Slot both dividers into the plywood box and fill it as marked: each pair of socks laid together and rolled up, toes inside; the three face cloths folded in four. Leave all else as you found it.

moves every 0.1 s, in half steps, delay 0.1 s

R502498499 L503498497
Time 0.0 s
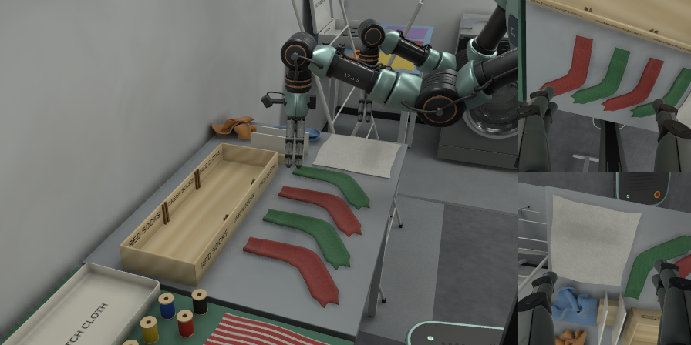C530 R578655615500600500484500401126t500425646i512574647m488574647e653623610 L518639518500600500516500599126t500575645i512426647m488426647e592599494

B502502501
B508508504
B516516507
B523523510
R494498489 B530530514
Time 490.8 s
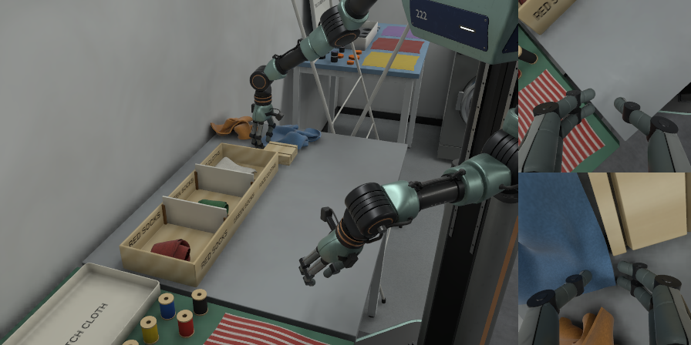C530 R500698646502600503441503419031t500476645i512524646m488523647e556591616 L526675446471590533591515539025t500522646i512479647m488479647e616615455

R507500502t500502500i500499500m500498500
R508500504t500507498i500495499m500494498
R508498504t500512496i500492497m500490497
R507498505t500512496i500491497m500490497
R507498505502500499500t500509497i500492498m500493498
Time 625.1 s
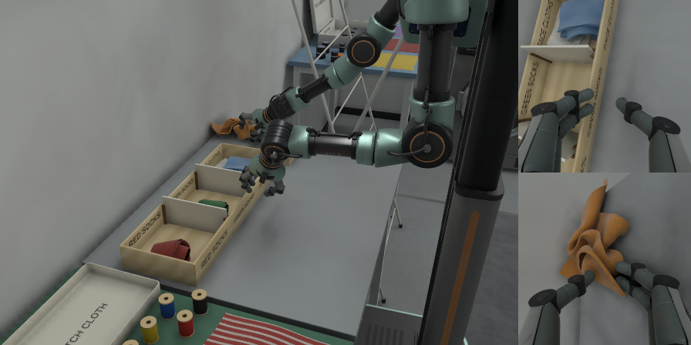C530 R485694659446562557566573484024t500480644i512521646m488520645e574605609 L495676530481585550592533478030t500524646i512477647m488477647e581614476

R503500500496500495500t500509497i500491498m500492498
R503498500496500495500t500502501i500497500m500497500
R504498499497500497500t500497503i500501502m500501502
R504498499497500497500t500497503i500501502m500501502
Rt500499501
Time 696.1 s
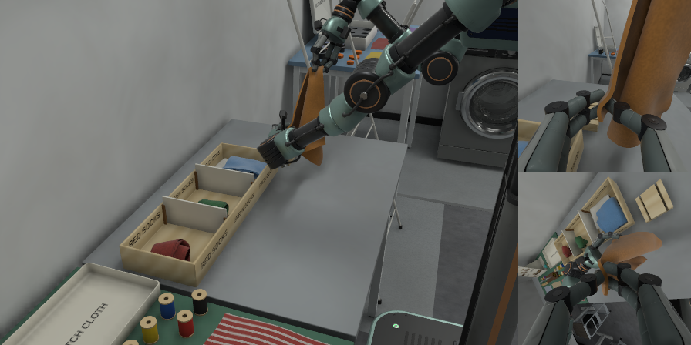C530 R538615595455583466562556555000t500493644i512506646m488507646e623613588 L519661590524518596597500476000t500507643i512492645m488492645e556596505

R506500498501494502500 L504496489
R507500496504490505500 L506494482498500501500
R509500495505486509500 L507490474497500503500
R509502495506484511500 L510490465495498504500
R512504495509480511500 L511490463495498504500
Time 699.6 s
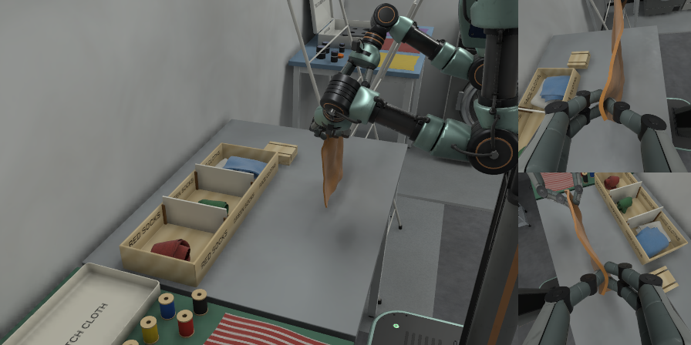C530 R560632585455579458424491564000t500493644i512508646m488506646e655614581 L541640539501572569594523474000t500507643i512492645m488492645e613614470

R515508493513478510500 L515480487488500507500
R512506495513480510500 L514482489489500506500
R510506497512482508500 L511484491491500505500
R509504495511486507500 L509486492493500504500
R507502496507490505500 L508492494494500502500
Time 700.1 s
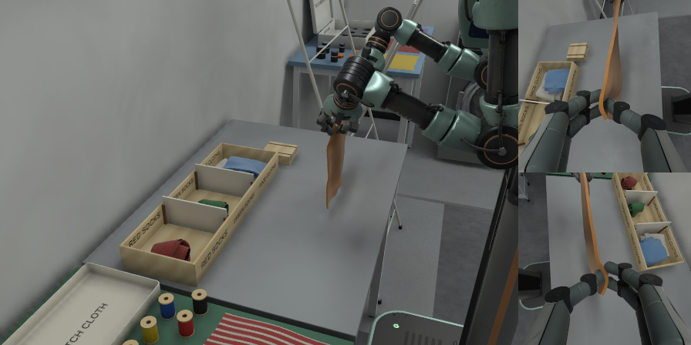C530 R562634584456580459415478548000t500493644i512508646m488506646e657613578 L544636536497578562593525473000t500507643i512492645m488492645e617614474

R506502498503494503500 L505494496497500503500
hold
hold
hold
hold
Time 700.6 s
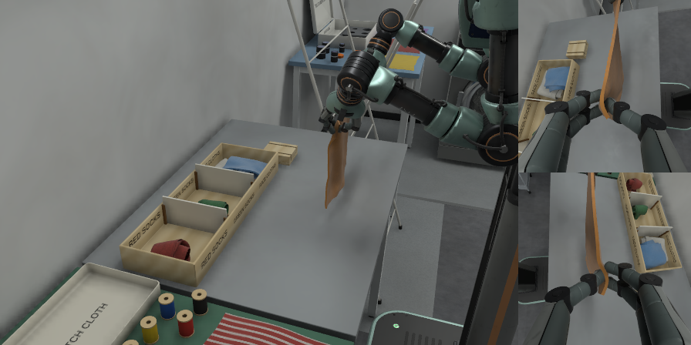C530 R563635583456580459413474542000t500493644i512508647m488506646e658613577 L545634535495580560592526472000t500507643i512492645m488492645e618613476

hold
hold
hold
hold
hold
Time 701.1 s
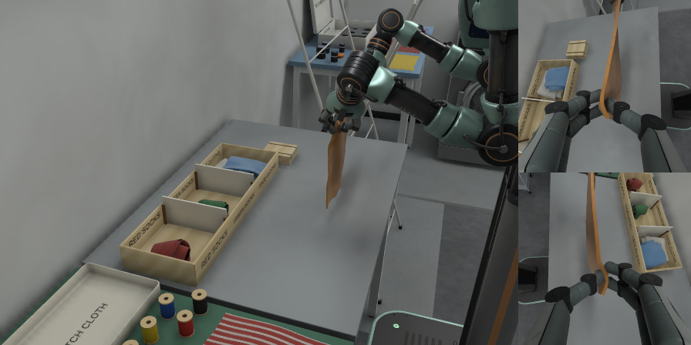C530 R563635583456580459413474543000t500493644i512508646m488506646e658613577 L545635535496580560592526472000t500507643i512492645m488492645e618613476

hold
hold
hold
hold
hold
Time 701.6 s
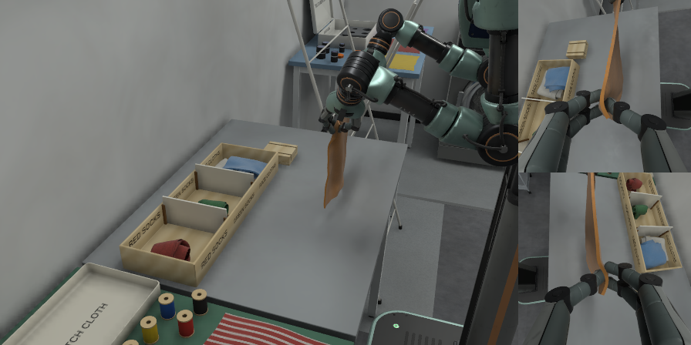C530 R563635583456580459413474543000t500493644i512508647m488506646e658613577 L545635535496580560592526472000t500507643i512492645m488492645e618613476

hold
hold
hold
hold
hold
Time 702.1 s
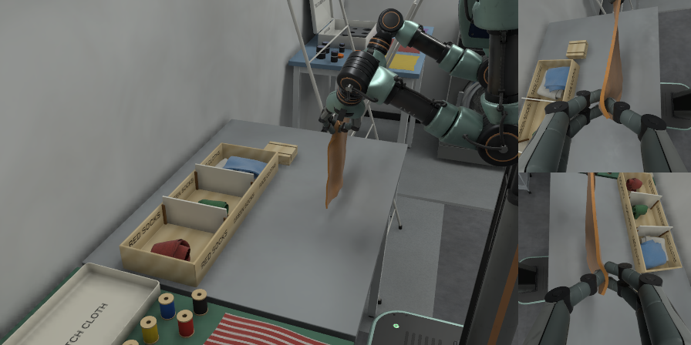C530 R563635583456580459413474543000t500493644i512508647m488506646e658613577 L545635535496580560592526472000t500507643i512492645m488492645e618613476

hold
hold
hold
hold
hold
hold
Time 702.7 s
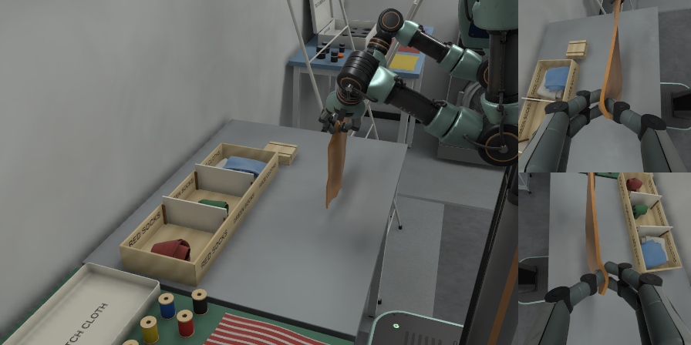C530 R563635583456580459413474543000t500493644i512508647m488506646e658613577 L545635535496580560592526472000t500507643i512492645m488492645e618613476

hold
hold
hold
hold
hold
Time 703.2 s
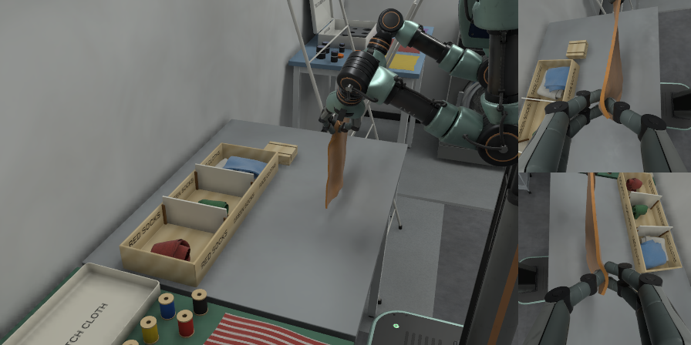C530 R563635583456580459413474543000t500493644i512508647m488506646e658613577 L545635535496580560592526472000t500507643i512492645m488492645e618613476

hold
hold
hold
hold
hold
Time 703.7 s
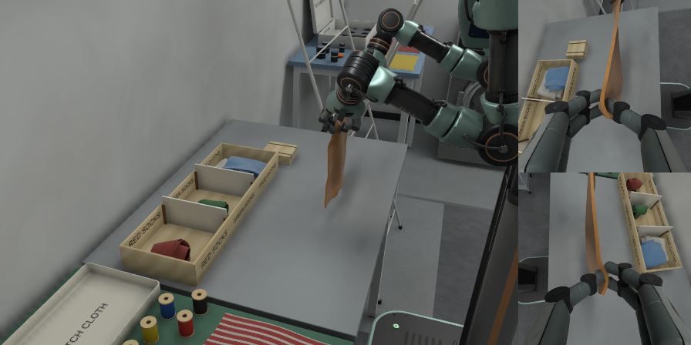C530 R563635583456580459413474543000t500493644i512508647m488506646e658613577 L545635535496580560592526472000t500507643i512492645m488492645e618613476

hold
hold
hold
hold
hold
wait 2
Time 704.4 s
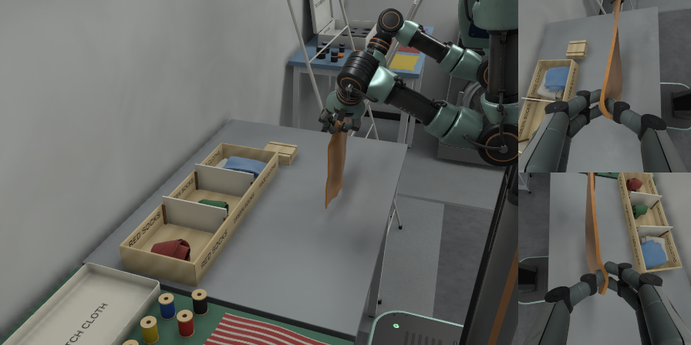C530 R563635583456580459413474543000t500493644i512508647m488506646e658613577 L545635535496580560592526472000t500507643i512492645m488492645e618613476

hold
hold
hold
hold
hold
hold
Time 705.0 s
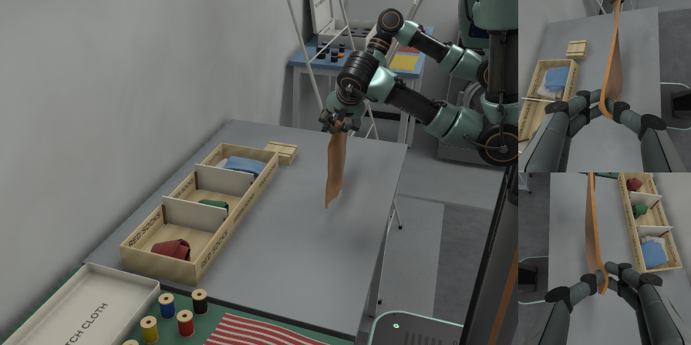C530 R563635583456580459413474543000t500493644i512508647m488506646e658613577 L545635535496580560592526472000t500507643i512492645m488492645e618613476

hold
hold
hold
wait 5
Lt500490495
hold
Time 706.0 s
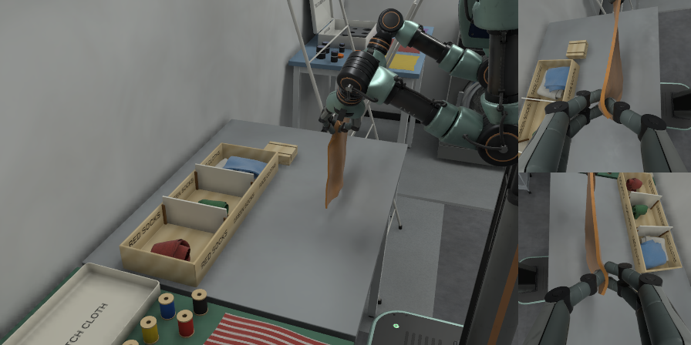C530 R563635583456580459413474543000t500493644i512508647m488506646e658613577 L545635535496580560592526472000t500507643i512492645m488492645e618613476

hold
hold
hold
hold
hold
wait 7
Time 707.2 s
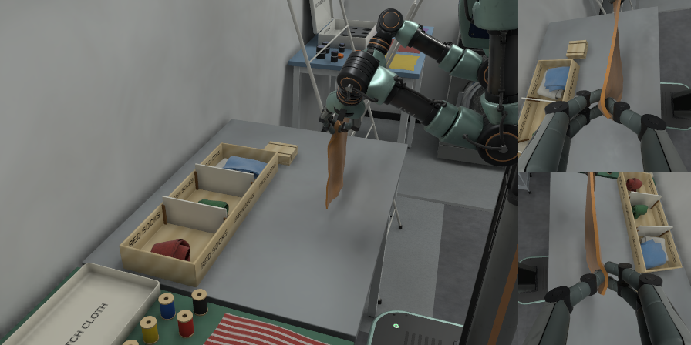C530 R563635583456580459413474543000t500493644i512508647m488506646e658613577 L545635535496580560592526472000t500507643i512492645m488492645e618613476

hold
hold
hold
hold
hold
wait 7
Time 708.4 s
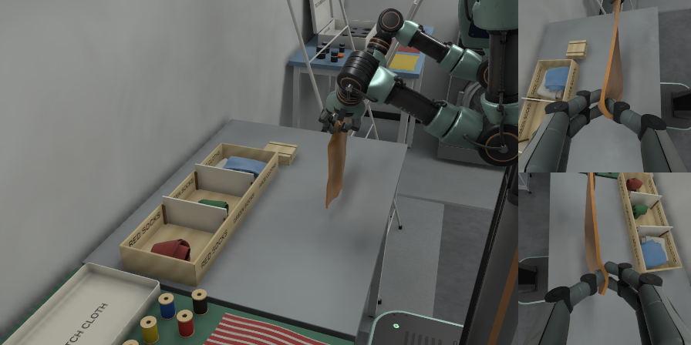C530 R563635583456580459413474543000t500493644i512508647m488506646e658613577 L545635535496580560592526472000t500507643i512492645m488492645e618613476

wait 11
Li500509496
hold
hold
hold
hold
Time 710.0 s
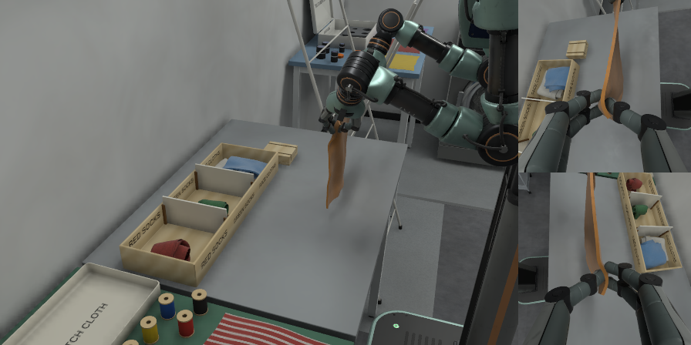C530 R563635583456580459413474543000t500493644i512508647m488506646e658613577 L545635535496580560592526472000t500507643i512492645m488492645e618613476

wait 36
R502502499 L502506499
R502508499502498499500 L500514500
R500514500 L500524500497500500500
R498518501502500499500 L500530500
R498522501502500499500 L500530500497500500500
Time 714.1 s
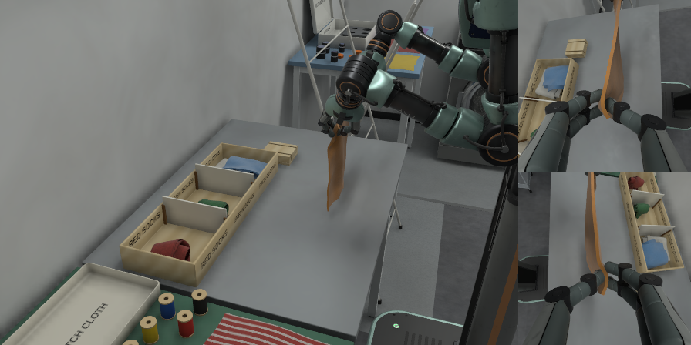C530 R563637583457581459413475542000t500493644i512508647m488506646e658613576 L544639535496581559592525472000t500507643i512492645m488492645e619613476

R498520501502500499500 L499528498
R496518501502500496500 L496524501499500498500
R491516502 L491520502497500497500
R485516504500500497500 L485516504496500498500
R481516508500500497500 L481516508496500498500
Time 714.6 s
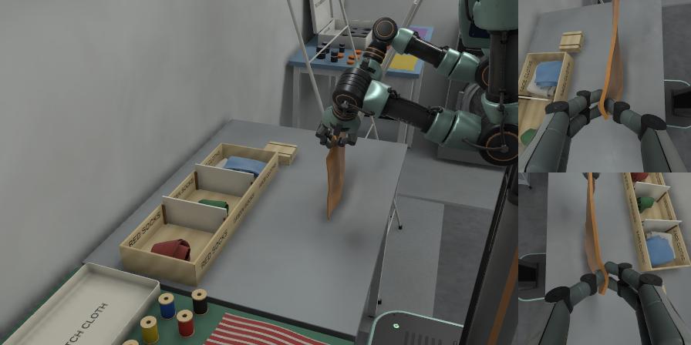C530 R561643584459582460412476541000t500493644i512508646m488506646e655613576 L543646536497582557593523471000t500507643i512493645m488492645e617614477

R478516511502498496500 L478514511
R475514510502498496500 L475514510497500497500
R473514512502500496500 L474514509497502497500
R472514510500500497500 L474514509496502498500
R474514509499500496500 L474514509496500498500
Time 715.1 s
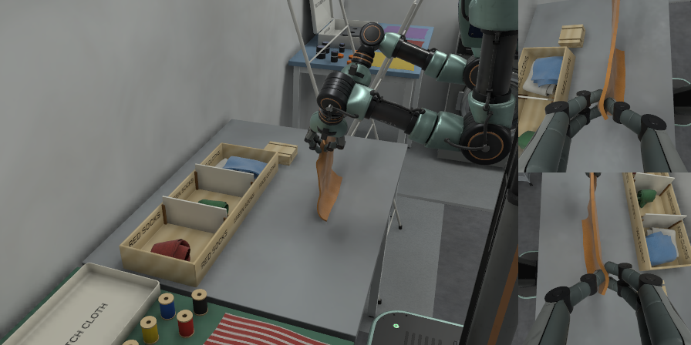C530 R554648587463584461411480541000t500493644i512508646m488506646e646615580 L536651539500584555593520470000t500507643i512493645m488493645e609615481

R476516509501500494500 L476514509497500497500
R478516511502498496500 L479516509497502497500
R476518509500498497500 L478518508496502498500
R476518509500500497500 L478518508496500498500
R476520509501500494500 L476518509497500497500
